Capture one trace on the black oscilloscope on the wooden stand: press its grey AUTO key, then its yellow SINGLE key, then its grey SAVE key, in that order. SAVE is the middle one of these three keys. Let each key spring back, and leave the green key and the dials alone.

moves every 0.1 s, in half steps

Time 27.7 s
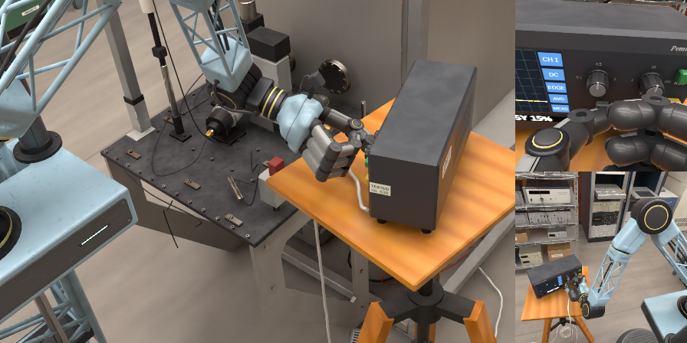C540 R523690486584538460457500410000t500500675i530514632m500515632r470514632e449564459

R469498501
R467496491
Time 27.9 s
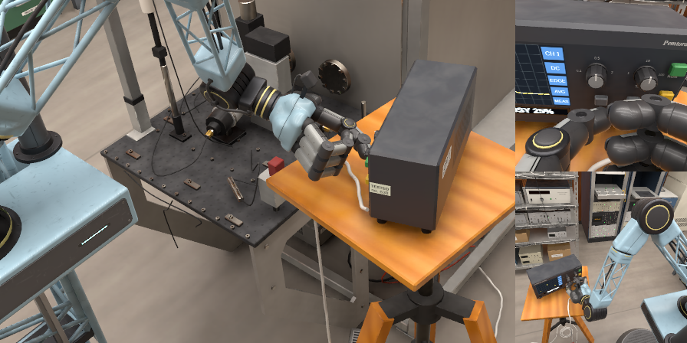C540 R519690487584538460457500410000t500500676i530514632m500515632r470514632e448563460

R466494468
R466490450
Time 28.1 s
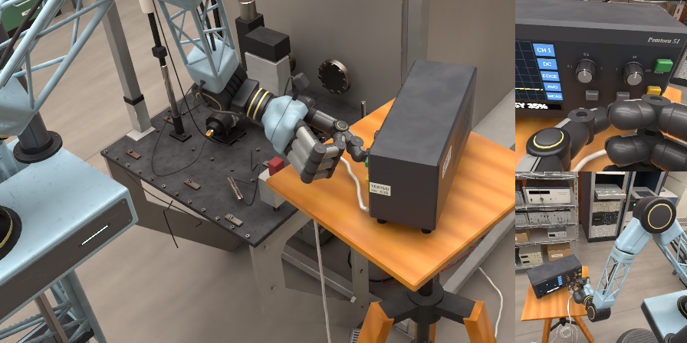C540 R516689484584538460457500410000t500500676i530514632m500515632r470514632e446561459

R471488443
R477490446
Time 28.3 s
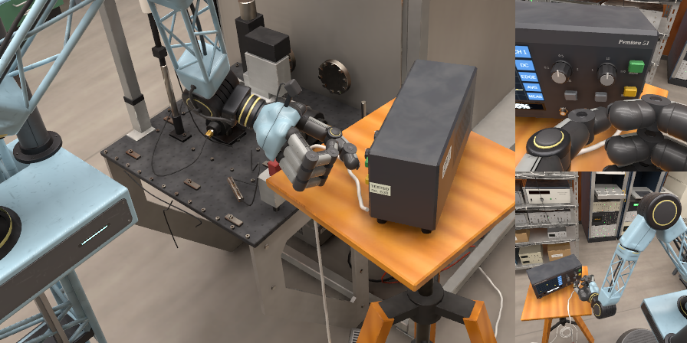C540 R513688479584537461457500410000t500500676i530514632m500515632r470514632e444558456

R483494457
R486496471
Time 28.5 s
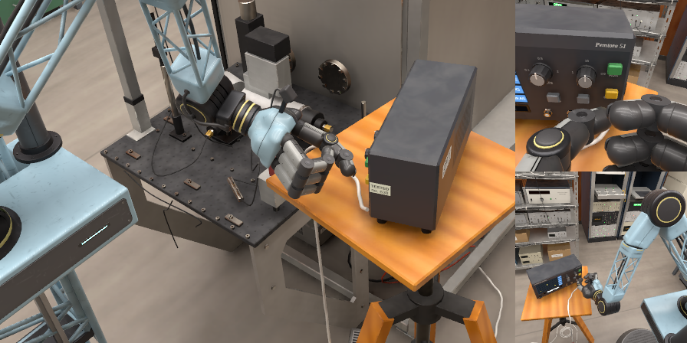C540 R511687474584537461457500409000t500500676i530514632m500515632r470514632e443556453

R493498488
R498498497
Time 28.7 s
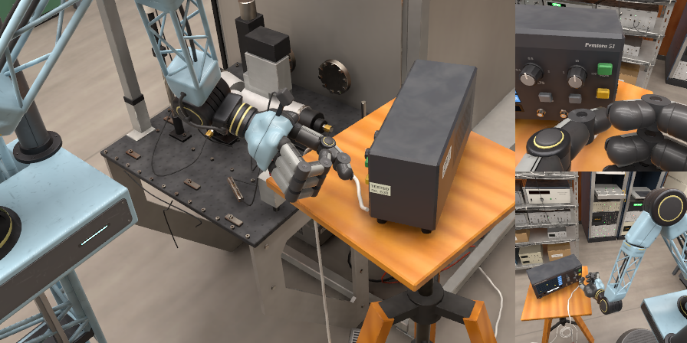C540 R510687471584537461457500409000t500500676i530514632m500515632r470514632e442556452

hold
hold
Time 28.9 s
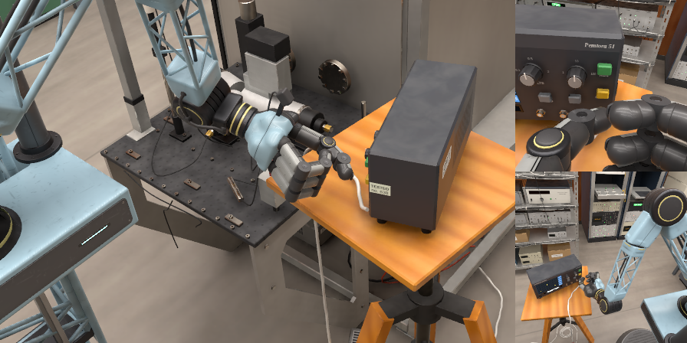C540 R510687471584537460457500410000t500500676i530514632m500515632r470514632e442556452

hold
hold
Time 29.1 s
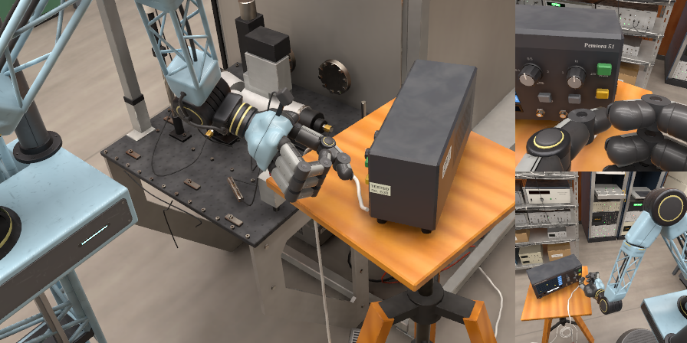C540 R510687471584537460457500410000t500500676i530514632m500515632r470514632e442556452

hold
hold
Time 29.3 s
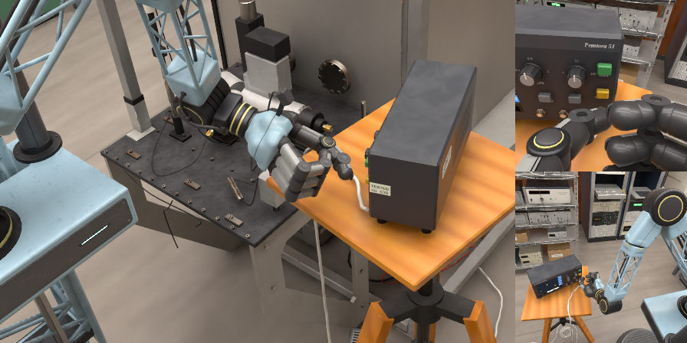C540 R510687471584538460457500410000t500500676i530514632m500515632r470514632e442556452

hold
hold
hold
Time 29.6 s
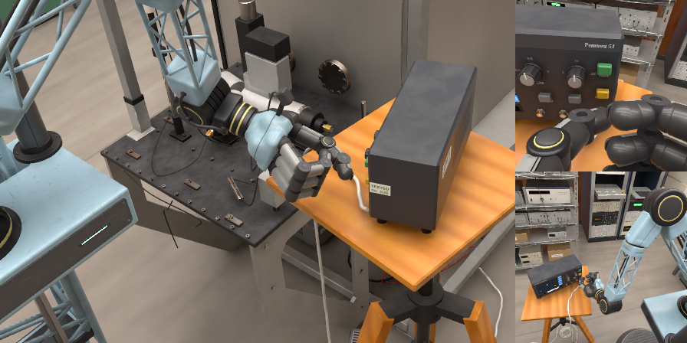C540 R510687471584537460457500410000t500500676i530514632m500515632r470514632e442556452

R517502490
R534504483
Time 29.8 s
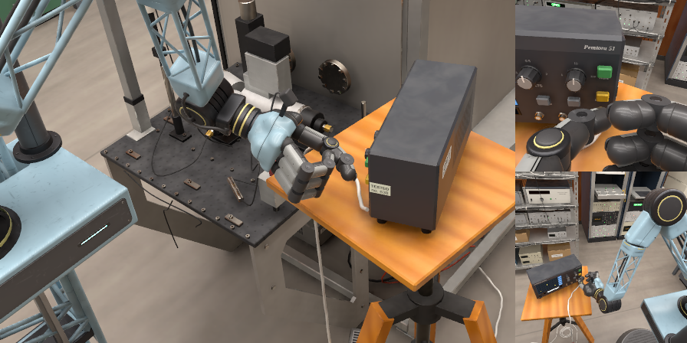C540 R511687471584537460457500410000t500500676i530514632m500515632r470514632e442556452

R534502483
R520498491
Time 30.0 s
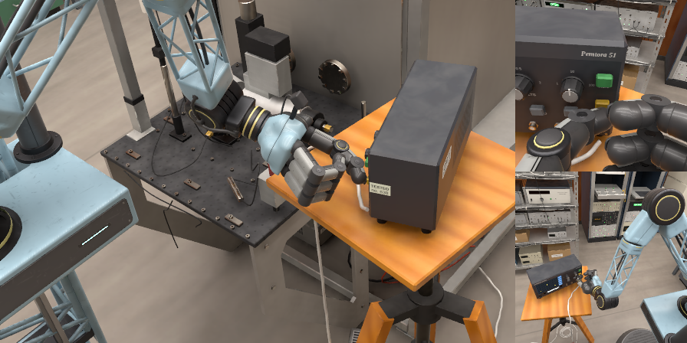C540 R515688468584538460457500410000t500500676i530514632m500515632r470514632e443557450

R507498496
R503500496t500499500
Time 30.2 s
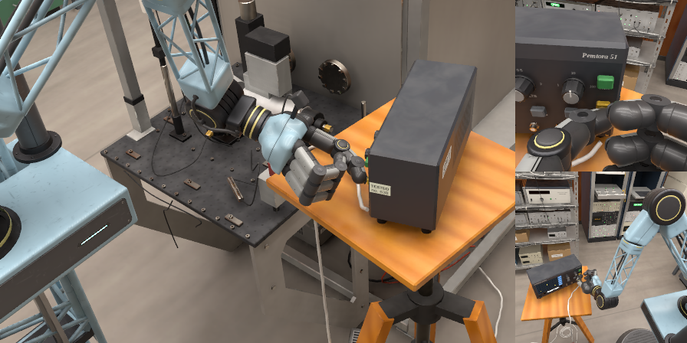C540 R516688469584538460457500410000t500501676i530514632m500515632r470514632e443557450

R492500502t500498500
R480500509
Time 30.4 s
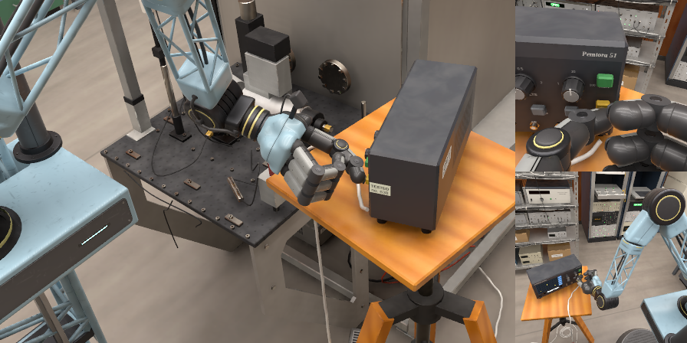C540 R515688469584538460457500410000t500501675i530514632m500515632r470514632e443556450

R475502516t500498501
R479504523
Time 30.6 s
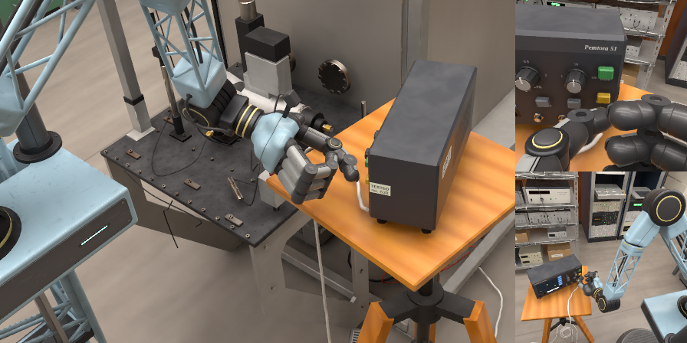C540 R512688470584538460457500410000t500500676i530514632m500515632r470514632e443556452

R495508532t500500501
R508512539t500501500
